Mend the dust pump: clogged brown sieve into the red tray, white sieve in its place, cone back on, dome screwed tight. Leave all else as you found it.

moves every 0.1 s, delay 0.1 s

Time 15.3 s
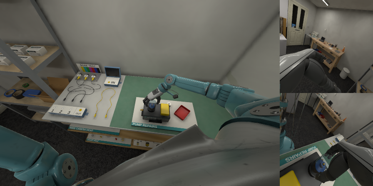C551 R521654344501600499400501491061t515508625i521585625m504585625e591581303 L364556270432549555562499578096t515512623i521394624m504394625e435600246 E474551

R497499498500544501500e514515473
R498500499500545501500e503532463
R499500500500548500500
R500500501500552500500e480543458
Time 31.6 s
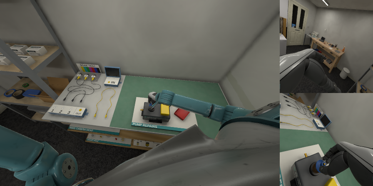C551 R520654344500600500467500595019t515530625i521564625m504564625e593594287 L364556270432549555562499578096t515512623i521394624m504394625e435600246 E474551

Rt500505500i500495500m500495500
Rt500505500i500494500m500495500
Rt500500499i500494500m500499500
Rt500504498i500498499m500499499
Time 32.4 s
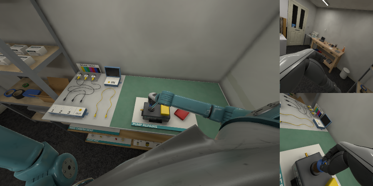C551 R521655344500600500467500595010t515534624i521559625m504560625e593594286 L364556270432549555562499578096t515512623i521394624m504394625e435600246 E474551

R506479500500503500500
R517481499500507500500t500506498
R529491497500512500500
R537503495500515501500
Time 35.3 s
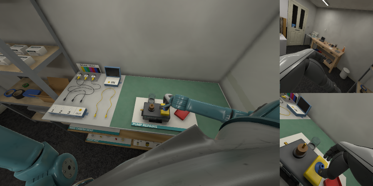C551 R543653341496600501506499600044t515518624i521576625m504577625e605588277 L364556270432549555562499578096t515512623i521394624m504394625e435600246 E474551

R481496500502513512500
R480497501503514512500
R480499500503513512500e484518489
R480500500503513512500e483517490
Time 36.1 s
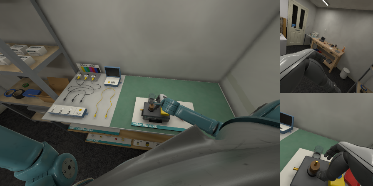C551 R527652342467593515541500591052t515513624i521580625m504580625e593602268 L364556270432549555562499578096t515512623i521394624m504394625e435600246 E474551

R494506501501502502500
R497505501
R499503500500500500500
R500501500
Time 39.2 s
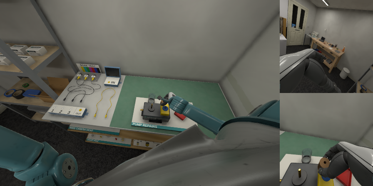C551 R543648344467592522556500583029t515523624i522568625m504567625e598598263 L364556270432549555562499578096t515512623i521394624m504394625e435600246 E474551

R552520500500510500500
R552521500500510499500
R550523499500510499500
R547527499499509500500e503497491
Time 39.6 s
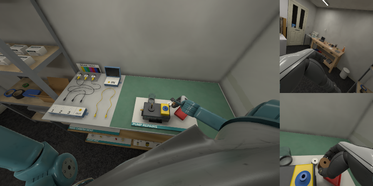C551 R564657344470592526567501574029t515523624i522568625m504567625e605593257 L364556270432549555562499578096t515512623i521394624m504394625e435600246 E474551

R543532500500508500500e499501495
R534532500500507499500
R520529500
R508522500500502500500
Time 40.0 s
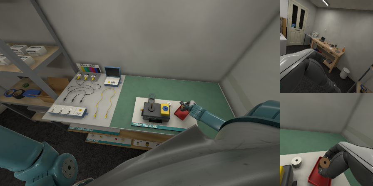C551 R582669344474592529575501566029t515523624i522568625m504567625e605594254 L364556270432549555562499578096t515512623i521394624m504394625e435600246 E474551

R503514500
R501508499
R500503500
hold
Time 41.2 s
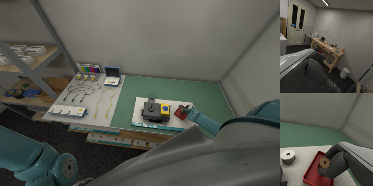C551 R585682345476593528577501564029t515523624i522568625m504567625e598599257 L364556270432549555562499578096t515512623i521394624m504394625e435600246 E474551

hold
hold
hold
Rt500505499i500496499m500498499
Rt499500500i500499500m500499500
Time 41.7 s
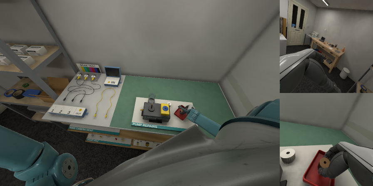C551 R585683345476593528577501564029t515523624i522568625m504567625e597600257 L364556270432549555562499578096t515512623i521394624m504394625e435600246 E474551

Rt500499500i500501500m500501500
Rt500499500i500502500m500502500
Rt500498500i500503500m500503500
Rt500498500i500503500m500503500
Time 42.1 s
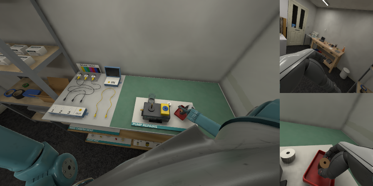C551 R585683345476593528577501564033t515521624i522569626m504569625e597600257 L364556270432549555562499578096t515512623i521394624m504394625e435600246 E474551

Rt500496500i500504500m500504500
Rt500499500i500504500m500505500
hold
hold
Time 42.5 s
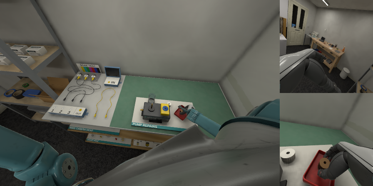C551 R585683345476593528577501564040t515518624i522574626m504574625e597600257 L364556270432549555562499578096t515512623i521394624m504394625e435600246 E474551

R500493500t500496500i499505500m500505500e506495500
R500481500t500494500i499506500m500506500e513490498
R498476502500496500500m500505500e518485500
R494480506500489500500e518483506
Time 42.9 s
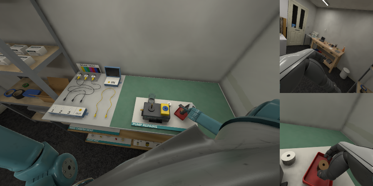C551 R585678345476593528577501564049t515515624i521579626m504579625e600598257 L364556270432549555562499578096t515512623i521394624m504394625e435600246 E474551

R490487510501484501500e517483513
R489493513501481501500e514484517
R489496513500480501500
R488497513500480501500
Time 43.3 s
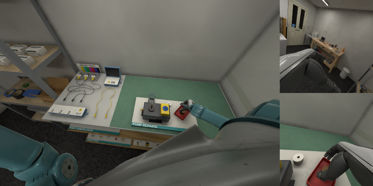C551 R581673349470593522560500580052t515513624i521580626m504581625e606592261 L364556270432549555562499578096t515512623i521394624m504394625e435600246 E474551

R488499512500480502500
R488500513500480502500
R488499513500481501500
R488499513501481501500
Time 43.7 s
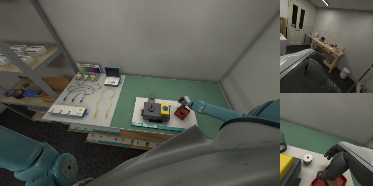C551 R576673354463592512534501594052t515513624i521580626m504581625e609586271 L364556270432549555562499578096t515512623i521394624m504394625e435600246 E474551

R487500512501480501500
R487500512500480501500
R487501513500481501500
R488502513500481501500
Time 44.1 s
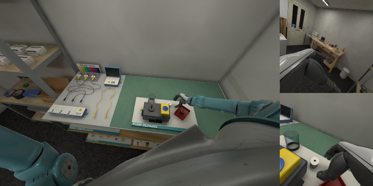C551 R570673359460591502507500600052t515513624i521580626m504581625e608580285 L364556270432549555562499578096t515512623i521394624m504394625e435600246 E474551

R489503510500483501500
R491504508500486500500
R491506504500490500500
R493507501
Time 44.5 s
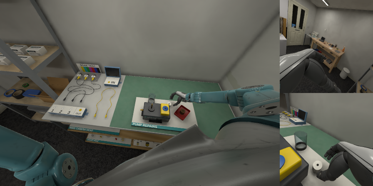C551 R566674363459591494485500599052t515513624i521580626m504581625e601576298 L364556270432549555562499578096t515512623i521394624m504394625e435600246 E474551

R496506500
hold
hold
hold
R497508499500499500500
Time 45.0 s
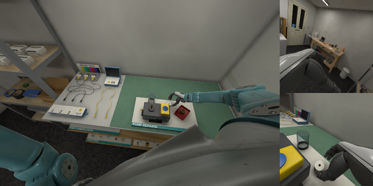C551 R564676363459591493483500598052t515513624i521580626m504581625e598578299 L364556270432549555562499578096t515512623i521394624m504394625e435600246 E474551

R494516499t501504500i500497500m500497500
R492519499t501507500i500495500m500495500
R493516499i500495500m500495500
R495511499i500495500m500495500
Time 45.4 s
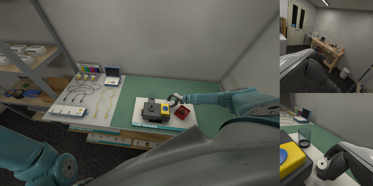C551 R562681363459591492482500598047t515516624i521578626m504578625e594582300 L364556270432549555562499578096t515512623i521394624m504394625e435600246 E474551

R497506499t500504500i500494500m500495500
R499503500i500494500m500495500
Rt500503500i500494500m500495500
Rt500504500i500494500m500495500
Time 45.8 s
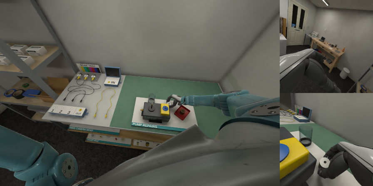C551 R561684362459591493482500598036t516521624i521571626m504572625e591585299 L364556270432549555562499578096t515512623i521394624m504394625e435600246 E474551

Ri500494500m500495500
Rt500499500i500499500m500495500
Rt500504499i500497499m500499499
Rt500509498i500495498m500499499
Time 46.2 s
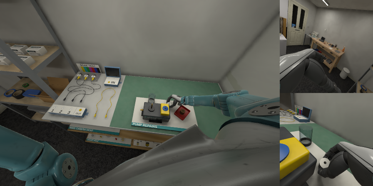C551 R561684363459591493482500598031t516521625i521567626m504568626e591585300 L364556270432549555562499578096t515512623i521394624m504394625e435600246 E474551

R500493500t500513497i500493498m500499499
R500481500
R498467499500501500500t501511498m500496499
R494456496499503500500
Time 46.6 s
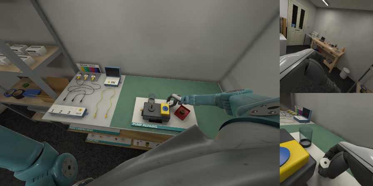C551 R561681362459591493482500598029t515523624i521566625m504568625e594582299 L364556270432549555562499578096t515512623i521394624m504394625e435600246 E474551

R486452492499507501500
R476454487499511501500
R466460483500514500500e520493479
R461466481500517500500
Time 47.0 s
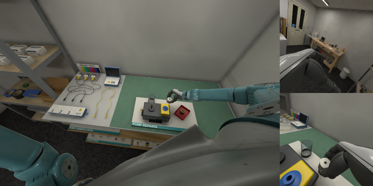C551 R555663360459591496492501600029t515523624i521566625m504568625e608570295 L364556270432549555562499578096t515512623i521394624m504394625e435600246 E474551

R458472481501519500500
R457478480500519500500
R458481480500519500500
R459483480500519500500
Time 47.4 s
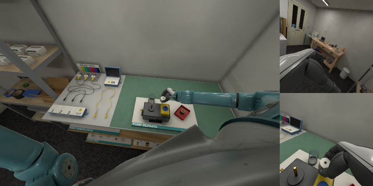C551 R539650352460591507517500599029t515523624i521566625m504568625e609574289 L364556270432549555562499578096t515512623i521394624m504394625e435600246 E474551

R463487482500517500500e473534498
R471492486500513500500
R481499490500509500500
R491504495
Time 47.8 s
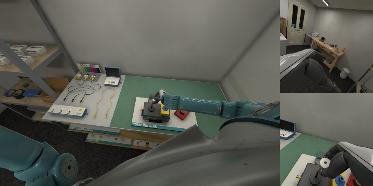C551 R524645346462591516540500592029t515523624i521566625m504568625e599588288 L364556270432549555562499578096t515512623i521394624m504394625e435600246 E474551

R497505498
hold
R500501500499500500500
R500501500
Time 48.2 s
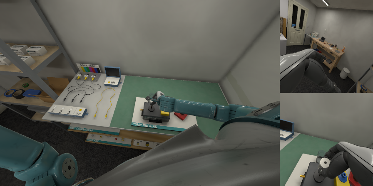C551 R521646344462591518543500590029t515523624i521566625m504568625e596591287 L364556270432549555562499578096t515512623i521394624m504394625e435600246 E474551

hold
R500501500500500499500
R500503501500500498500
R499506501500500496500
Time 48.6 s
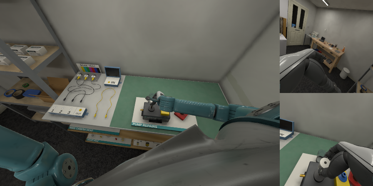C551 R521647344463591517544501590029t515523624i521566625m504568625e596591287 L364556270432549555562499578096t515512623i521394624m504394625e435600246 E474551

R499509501
R499512500
R500519499
R501525499
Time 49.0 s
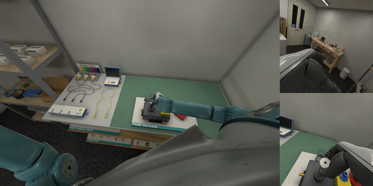C551 R521651345466593517544499590029t515523624i521566625m504568625e594593287 L364556270432549555562499578096t515512623i521394624m504394625e435600246 E474551

R500526500
R500523500e494506498
R500517500
R500510501
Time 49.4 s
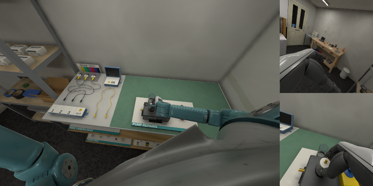C551 R521661344466593517544500590029t515523624i521566625m504568625e591596285 L364556270432549555562499578096t515512623i521394624m504394625e435600246 E474551

R500505500
hold
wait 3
Rt501508499i499495499m501497499
Rt500503500i500498500m500499500
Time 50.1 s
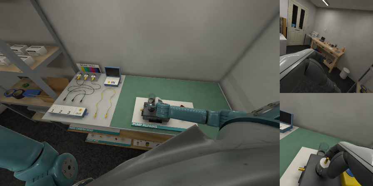C551 R521663345466592517544499590029t516523624i521566625m504568625e590597285 L364556270432549555562499578096t515512623i521394624m504394625e435600246 E474551

Rt500499500i500501500m500501500
Rt500499500i500501500m500502500
Rt500498500i500502500m500502500
Rt500498500i500503500m500503500
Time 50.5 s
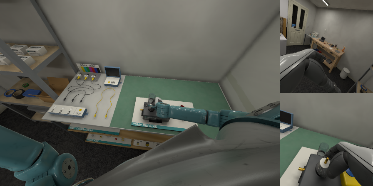C551 R521663345466593517544499590032t516521624i521568626m504569625e590597285 L364556270432549555562499578096t515512623i521394624m504394625e435600246 E474551

Rt500496500i500506500m500505500
Ri500506500
Rt499499500
hold
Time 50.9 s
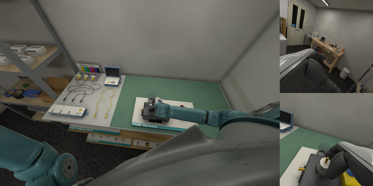C551 R521663345466593517544499590041t516518624i521574626m504574625e590597285 L364556270432549555562499578096t515512623i521394624m504394625e435600246 E474551

R500498500t499499500i500502500m500502500
R500488500t500498500i500503500m500503500
R502477500500500499500t500504500i500496500m500497500
R508474499499496496500t500506500i500494500m500495500
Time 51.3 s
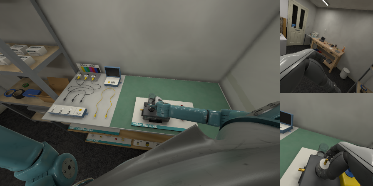C551 R521660344466593517544499590044t515517624i521576626m504576626e591596285 L364556270432549555562499578096t515512623i521394624m504394625e435600246 E474551

R516478498498491492500
R523484498497487489500t500501500i500498500m500499500
R525490497497486488500t500505499i500496499m500498499
R525494497497486488500t500501500i500499500m500498500
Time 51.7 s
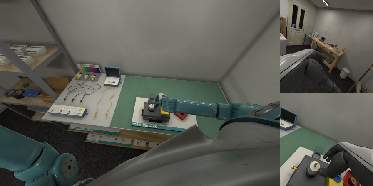C551 R529651343476596510531498595033t515523624i521570626m504572625e598589288 L364556270432549555562499578096t515512623i521394624m504394625e435600246 E474551

R525496496497487488500t500503500i500497500
R525497497497487488500t500505499i500496499m500498499
R524499497497487488500t500499500i500501500m500499500
R520501497497489490500t500499500i500502500
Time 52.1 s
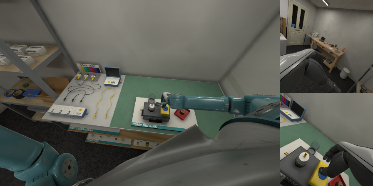C551 R540650342492600503512498599026t515527624i521566625m504569625e605579290 L364556270432549555562499578096t515512623i521394624m504394625e435600246 E474551

R514504498498492493500t500497501m500501501
R508506499499496496500
R503507499
R500505499
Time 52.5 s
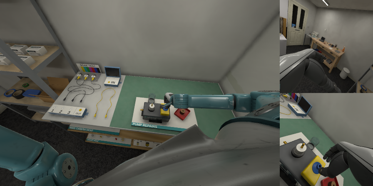C551 R545652341500600500502500600030t515524625i521569625m504569626e608574291 L364556270432549555562499578096t515512623i521394624m504394625e435600246 E474551

hold
hold
hold
R500509500t500506500i500495500m500494500e497502502
R500517500
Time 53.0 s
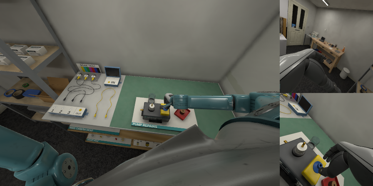C551 R545653340500600500502500600030t515524625i521569625m504570626e607575291 L364556270432549555562499578096t515512623i521394624m504394625e435600246 E474551

R500517500t500506500i500495500m500494500
R500512500499500501500t500505500i500495500m500494500
Rt500505500i500495500m500494500
Rt500505500i500495500m500494500
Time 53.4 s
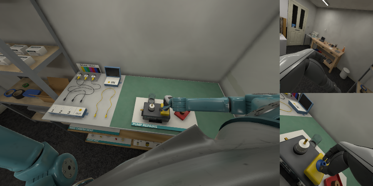C551 R545659341500600500502500600017t515531625i521563625m504563626e606578290 L364556270432549555562499578096t515512623i521394624m504394625e435600246 E474551

Rt500505500i500495500m500494500
Rt500503499i500498499m500499499
Rt500507497i500497498m501498498
R500501500t501512496i499495498m501498498
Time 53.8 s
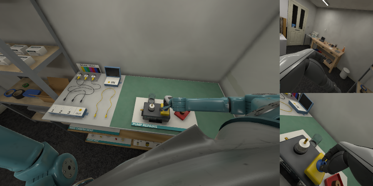C551 R545659341500600500502500600011t515532625i521560626m504558626e606578291 L364556270432549555562499578096t515512623i521394624m504394625e435600246 E474551

Rm500496498
R497495500500499500500i499494498m500496498
R493486501500497500500
R483478503500493500500t500509497i500493498
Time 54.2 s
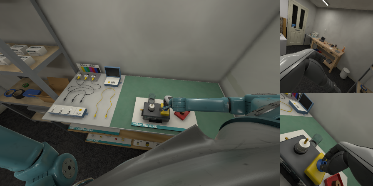C551 R545659340500600499502501600010t516535624i521560625m504559625e606578291 L364556270432549555562499578096t515512623i521394624m504394625e435600246 E474551

R470475505500487500500t500506498i500496499m500497499
R460477506500484500500
R457480506499483501500
R462485505499484501500
